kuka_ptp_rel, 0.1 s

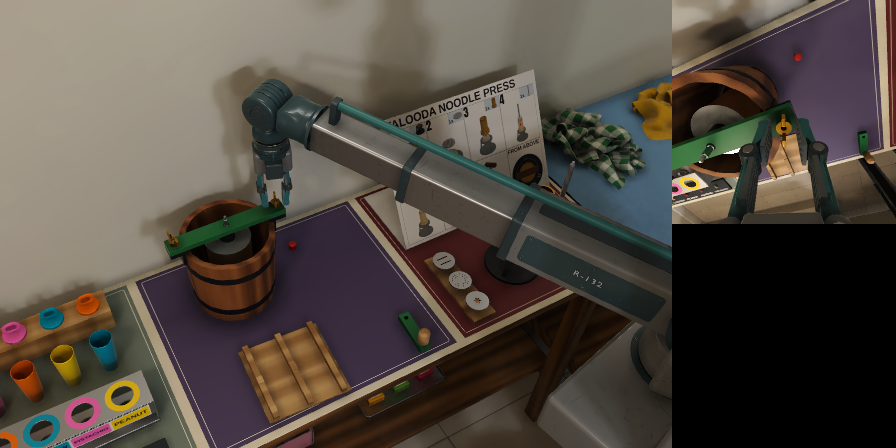R joints -21 96 168 155 0 -96 51, 778 275 231, 0 0 -100, -51 -86 0, 28. Torso joints 669. Base. Camera -62 837 1234, 52 -44 -73, -64 -77 1

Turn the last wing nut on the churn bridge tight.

PTP_REL {A1 0.21, A2 0.26, A3 -1.4, A4 -1.4, A5 0.00, A6 -0.25, A7 -0.17}
GRIP(0.0)
